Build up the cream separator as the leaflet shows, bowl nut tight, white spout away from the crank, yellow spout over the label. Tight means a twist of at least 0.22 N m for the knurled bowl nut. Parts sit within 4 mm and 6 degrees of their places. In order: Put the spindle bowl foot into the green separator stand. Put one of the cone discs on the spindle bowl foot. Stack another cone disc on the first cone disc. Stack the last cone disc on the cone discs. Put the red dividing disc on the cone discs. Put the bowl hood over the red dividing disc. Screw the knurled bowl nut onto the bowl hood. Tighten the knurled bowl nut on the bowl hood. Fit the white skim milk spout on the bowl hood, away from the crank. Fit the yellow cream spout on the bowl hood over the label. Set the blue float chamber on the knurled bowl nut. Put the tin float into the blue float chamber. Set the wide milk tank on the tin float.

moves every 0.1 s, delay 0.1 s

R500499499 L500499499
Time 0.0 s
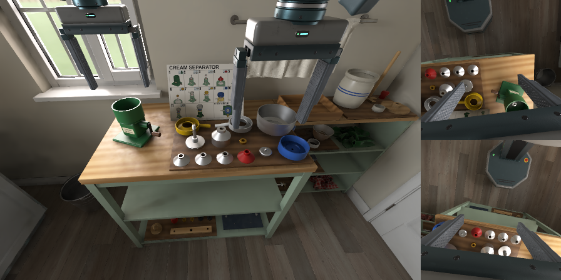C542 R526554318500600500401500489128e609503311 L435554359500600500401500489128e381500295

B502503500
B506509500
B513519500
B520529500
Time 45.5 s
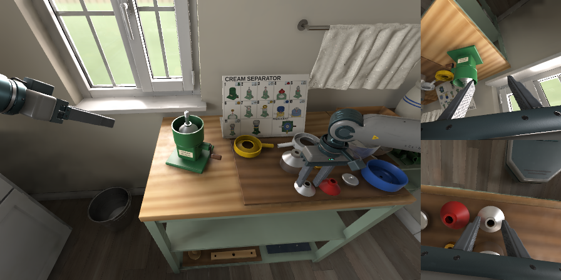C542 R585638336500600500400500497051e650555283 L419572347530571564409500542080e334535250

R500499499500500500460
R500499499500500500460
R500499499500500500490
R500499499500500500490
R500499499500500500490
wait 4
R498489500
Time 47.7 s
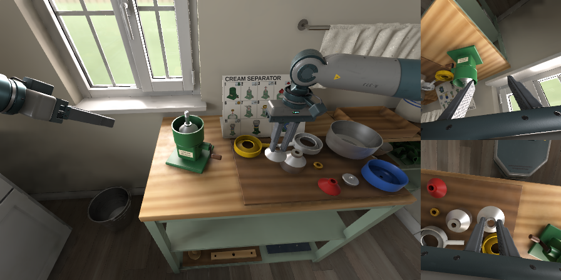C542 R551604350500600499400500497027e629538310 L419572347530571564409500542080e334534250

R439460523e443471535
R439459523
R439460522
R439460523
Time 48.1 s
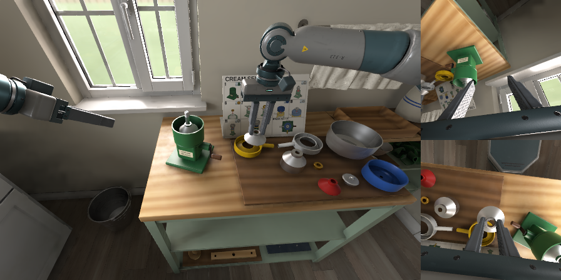C542 R533592358500600499400500497027e612530322 L419572347530571564409500542080e334534250

R438462523
R436466524
R434471524e429482519
R432478525
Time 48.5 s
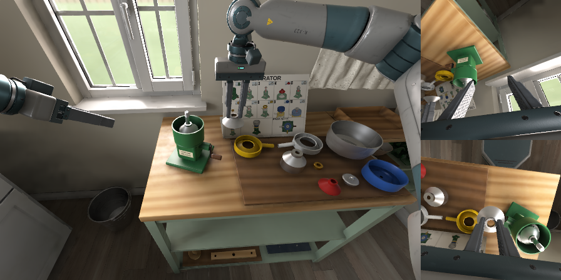C542 R514580365500600499400500497027e593523330 L419572347530571564409500542080e334534250

R432485526
R433492526
R435497525
R443501522
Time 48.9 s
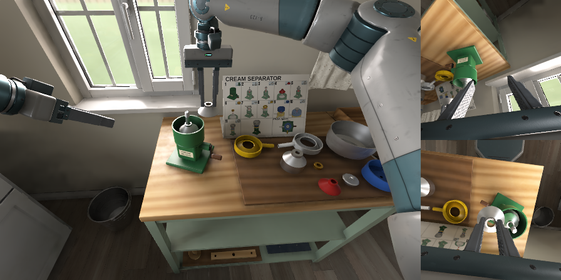C542 R493576374500600499400500497027e571520335 L419572347530571564409500542080e335534250

R452504518
R465507513
R477508509
R488506505
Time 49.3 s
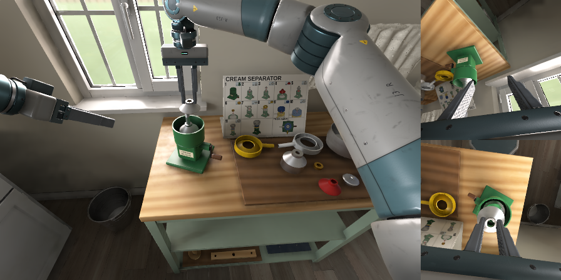C542 R478577379500600499400500497027e552521336 L419572347530571564409500542080e335534250

R495504502
hold
R500500499
hold
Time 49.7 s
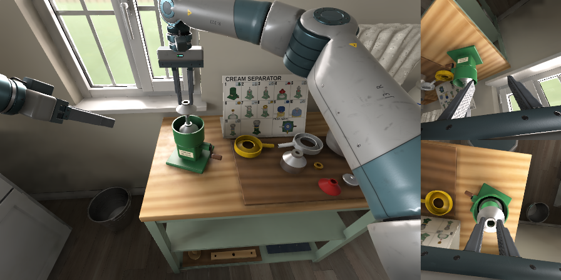C542 R475579380500600500400500497027e548522337 L419572347530571564409500542080e335534250

hold
hold
hold
R503499499
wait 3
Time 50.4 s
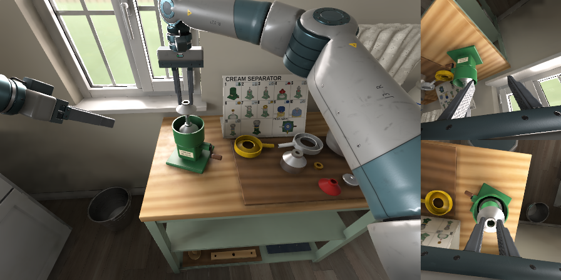C542 R476579381500600500400500497027e549522337 L419572347530571564409500542080e335534250

R502499498
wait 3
R501501499
R500504498
R500511498
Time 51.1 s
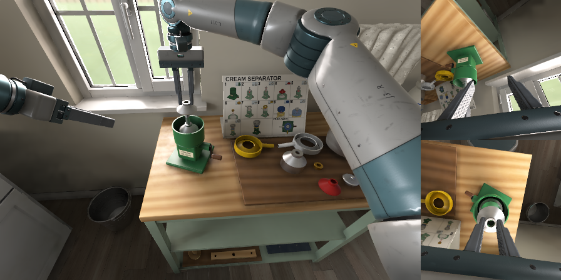C542 R476579380500600500400500497027e549523337 L419572347530571564409500542080e335534250

R500518498
R501525499
R502530499
R502533499e501516505
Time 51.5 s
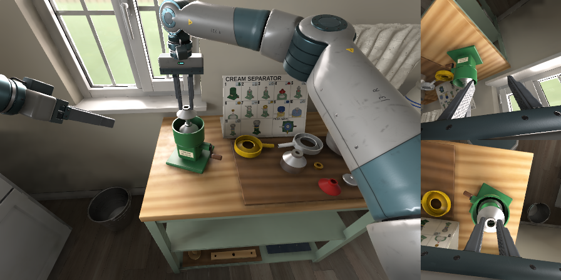C542 R476585380500600500400500497027e549525338 L419572347530571564409500542080e335534250

R501533498
R501529499
R501524499
R501518499
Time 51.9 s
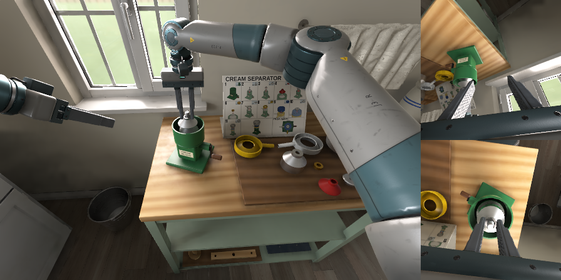C542 R475595380500600500400500497027e551529339 L419572347530571564409500542080e335534250

R502514499
hold
hold
R501501498
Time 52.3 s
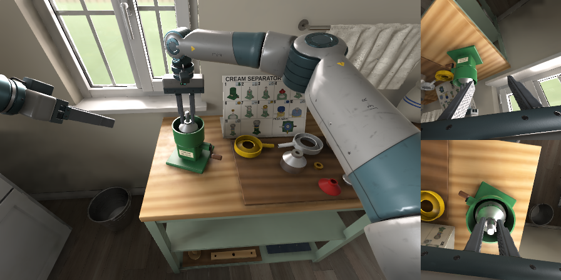C542 R476599380500600500400500497027e551532340 L419572347530571564409500542080e335534250

hold
hold
R501500499500500500515
hold
R501500499
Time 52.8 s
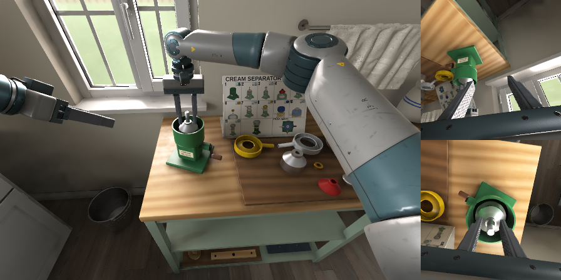C542 R476599380500600500400500497042e551532340 L419572347530571564409500542080e335534250

hold
R501494498
R501485499
R501475499
R501468499
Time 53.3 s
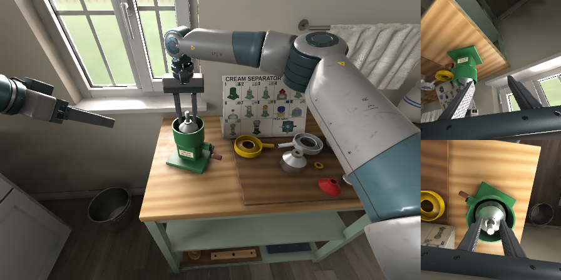C542 R475598380500600500400500497042e551532339 L419572347530571564409500542080e335534250

R504464498
R509463497500501500500
R522467493
R540473487500502500500
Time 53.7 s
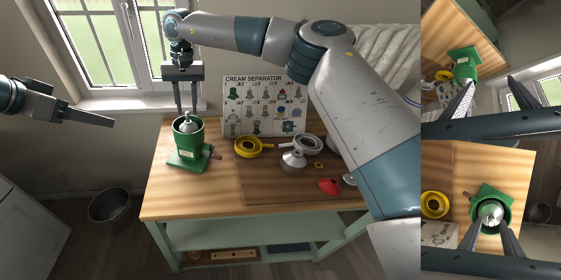C542 R477587380500600500400500498042e551527338 L419572347530571564409500542080e335534250

R556482482500503500500
R568488479500504500500e567490492
R573495477500504500503
R575499476499504500500
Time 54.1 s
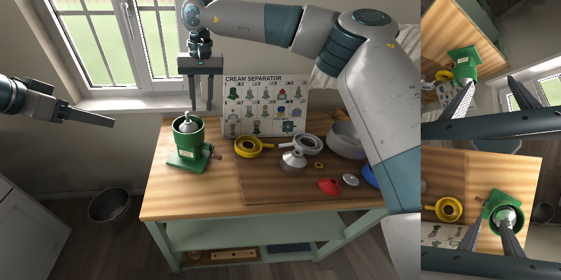C542 R492582375500600501400500501042e566523337 L419572347530571564409500542080e335534250

R574505475499504500500
R574510475499504500500
R573516475499504499503e569512478
R572521476499504499500e566515476
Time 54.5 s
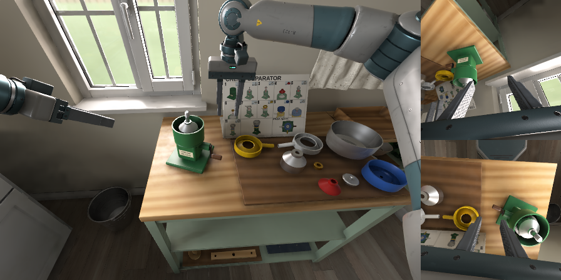C542 R514583368499600501400499505048e589523331 L419572347530571564409500542080e335535250

R571526476499504499500e563518474
R570529477499504500500e562521471
R569531477499503500500e561523468
R568532477499503500500e557523466
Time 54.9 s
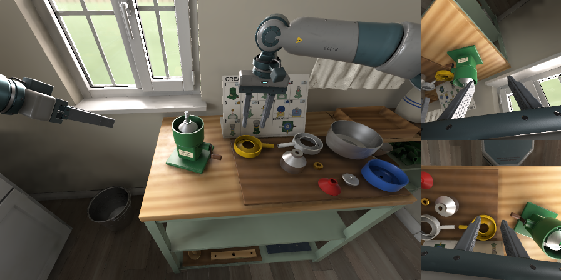C542 R535591361499600501400499509048e609528323 L419572347530571564409500542080e334535250

R568532478499504500503
R567532477499504500500
R567532478500504500500
R567532477500504499500
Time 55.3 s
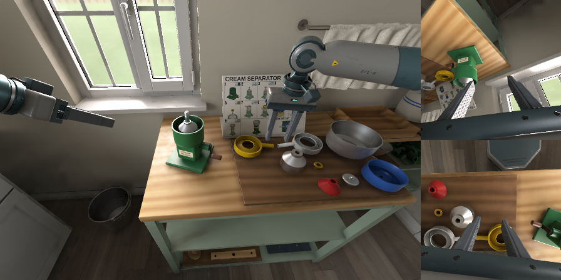C542 R556601355499600500401499513051e627535312 L419572347530571564409500542080e334535250

R567532478500504499500
R567532478500504499500e542524450
R567532477e538521448
R567532477500504500500
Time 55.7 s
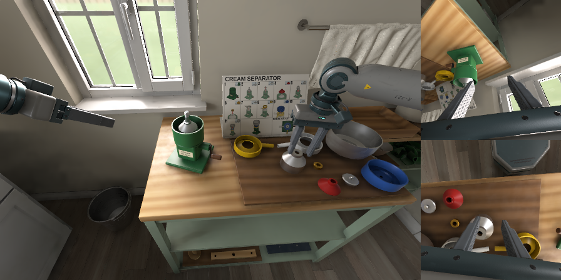C542 R576611348499600500401499517051e641543297 L419572347530571564409500542080e334535250

R566532478
R563531479500504500500
R558530481500504499500
R550528483
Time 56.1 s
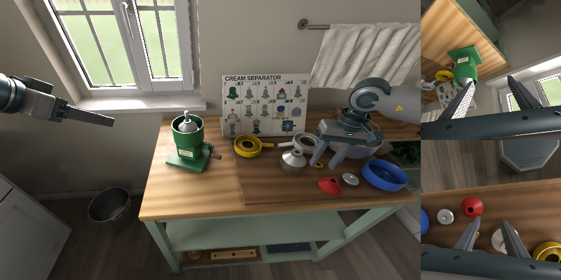C542 R596620342499600500402499520051e652549280 L419572347530571564409500542080e334534250

R539524486
R527520490500502499500
R517515493
hold
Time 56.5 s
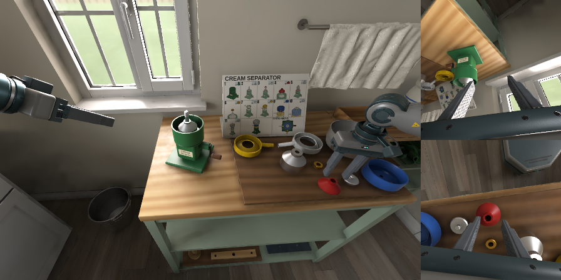C542 R608628338500600500403500523051e656554269 L419572347530571564409500542080e334534250

hold
R501500499500500500500
hold
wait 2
R499501499
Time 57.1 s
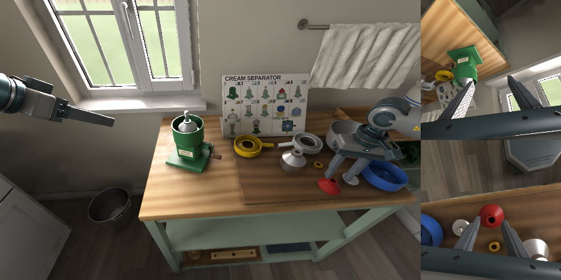C542 R609630337500600500403500523051e657555267 L419572347530571564409500542080e334534250

R498505499
R498511499
R499515499
R499517499
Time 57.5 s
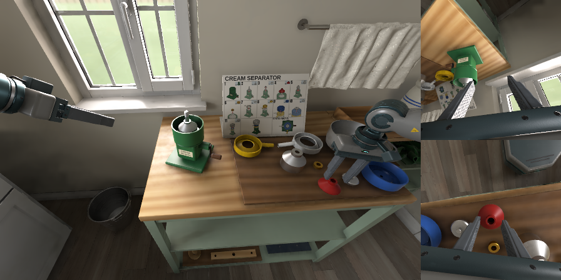C542 R609632337500600500403500523051e657555268 L419572347530571564409500542080e334534250

R499515499
R499511499
R500505499
hold
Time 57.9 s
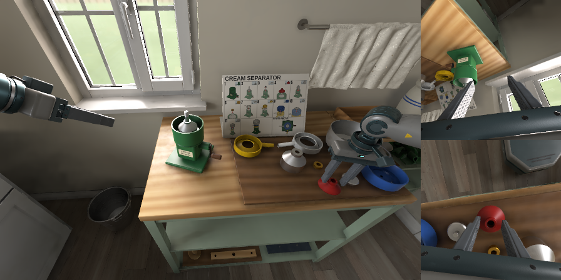C542 R609636337500600500403500523051e657556268 L419572347530571564409500542080e334534250

R500500499500500500460
R500499499500500500460
R500499499500500500464
hold
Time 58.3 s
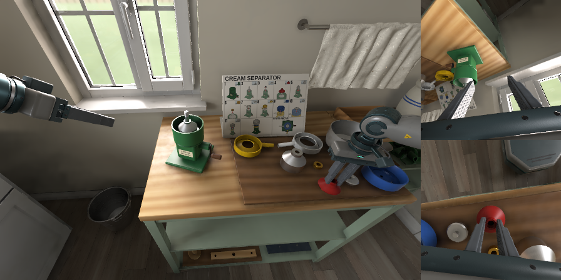C542 R609637337500600500403500523025e657556268 L419572347530571564409500542080e334534250

hold
hold
hold
hold
R498499499
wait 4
R497489500
R493478501
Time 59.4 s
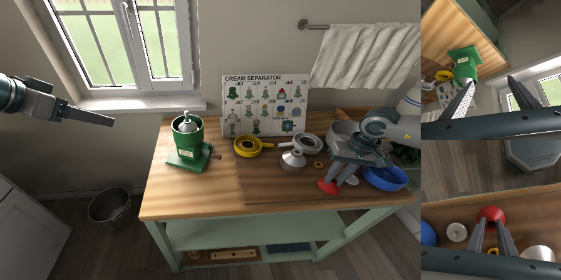C542 R609637337500600500403500523025e657556269 L419572347530571564409500542080e334534250

R482463505e495488513
R470454509e491484524
R456450513e484479538
R446451516
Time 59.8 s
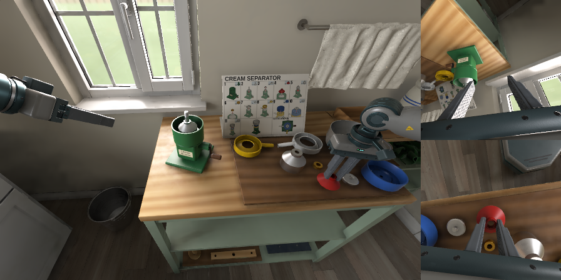C542 R604629339500600500403500523025e655554271 L419572347530571564409500542080e334534250

R439455518
R434458519
R432461519
R432462519e459472556
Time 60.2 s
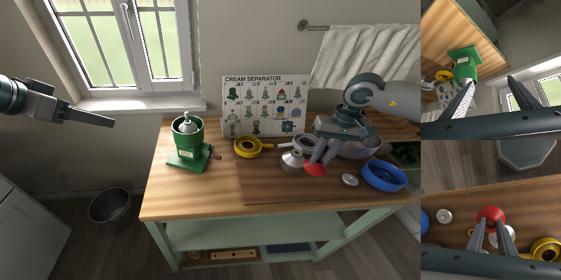C542 R588615344500600500403500523025e649548286 L419573347530571564409500542080e334535250

R432462520
R432462520
R432462520
R431462519
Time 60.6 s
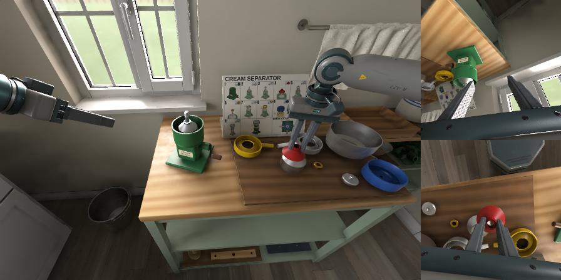C542 R567603351500600499403500524025e636539302 L419572347530571564409500542080e334534250

R432462520e444471543
R431462520
R432462520
R432463520
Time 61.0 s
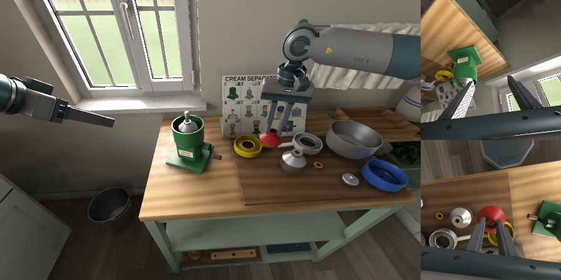C542 R546592358500600499403500523025e620530316 L419572347530571564409500542080e334534250

R431465520
R430468520e431477527
R428473521
R427478521
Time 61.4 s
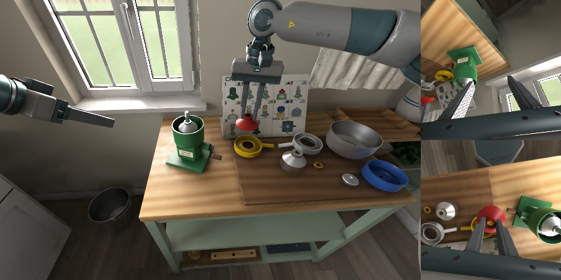C542 R525581364500600499403500523025e601523326 L419572347530571564409500542080e334534250

R426484522
R426490522
R427496522
R429500521e422501510
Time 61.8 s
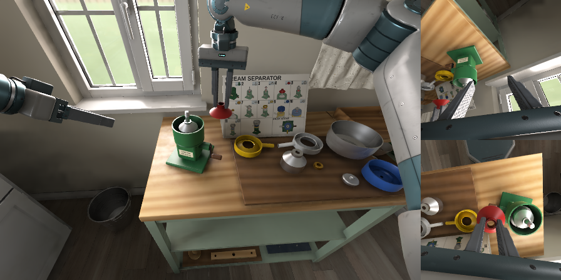C542 R503575371500600499403501523025e578518333 L419572347530571564409500542080e335534250

R436502519
R446504516
R460506512
R474508508
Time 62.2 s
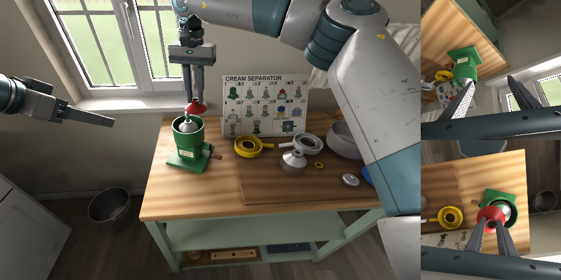C542 R482576378500600498403501523025e556519336 L419572347530571564409500542080e335534250

R486506504
R494504502
hold
hold
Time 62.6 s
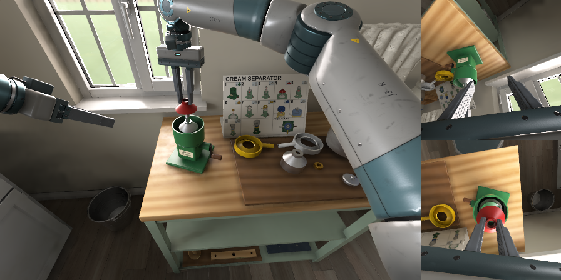C542 R475578380500600499403500523025e548520336 L419572347530571564409500542080e335534250

hold
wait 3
R503499499
R504499499
hold
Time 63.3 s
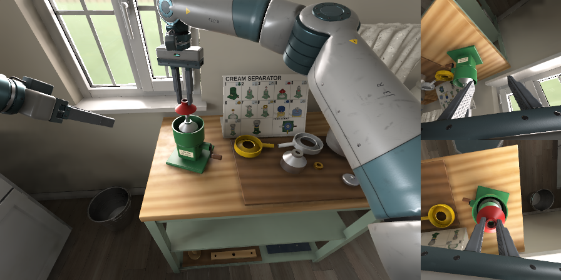C542 R475578380500600500403500523025e548521336 L419572347530571564409500542080e335534250

hold
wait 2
R501500498
R502504498
R502512498
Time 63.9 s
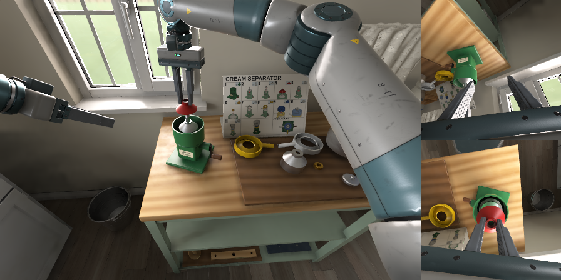C542 R476578380500600500403500523025e548521336 L419572347530571564409500542080e335534250

R502521498
R502530498
R501534499
R501534499
